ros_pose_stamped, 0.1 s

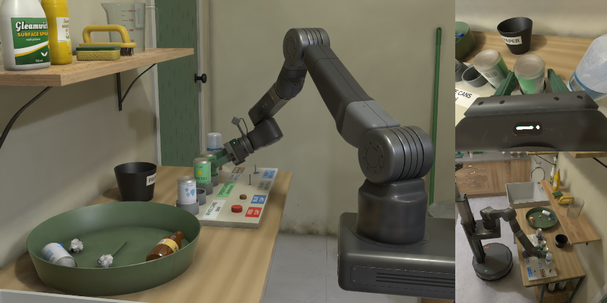R 591 -458 87, 85 30 -43, 33 -94 -1, 69. Base. Camera 189 1131 538, 20 -95 -24, -98 -21 -1
pose: {position: {x: 0.5906, y: -0.4578, z: 0.0874}, orientation: {x: -0.835, y: -0.139, z: -0.525, w: 0.091}}
gripper: {position: 0.0690}
base: {forward: 0.0000, left: 0.0000, turn_left: 0.000}

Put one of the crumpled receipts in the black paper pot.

pose: {position: {x: 0.5646, y: -0.4651, z: 0.1083}, orientation: {x: -0.837, y: -0.134, z: -0.522, w: 0.092}}
base: {forward: 0.0000, left: -0.0001, turn_left: 0.000}
